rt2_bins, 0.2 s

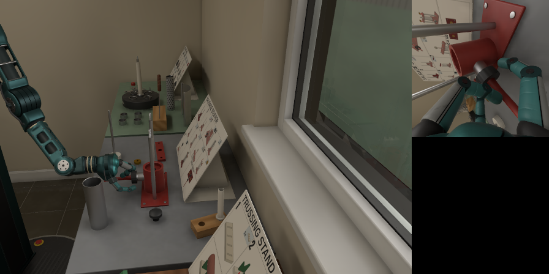R 584 -63 77, 69 46 -56, -70 21 -69, 64, tips 0 29 107, 40 23 153, -40 23 153. Base. Camera 933 -1087 766, -8 89 -45, 100 9 1

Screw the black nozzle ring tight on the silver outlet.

0 127 129 128 112 124 127 143 128 128 128 128 128 128 128 128 128 128 128 128
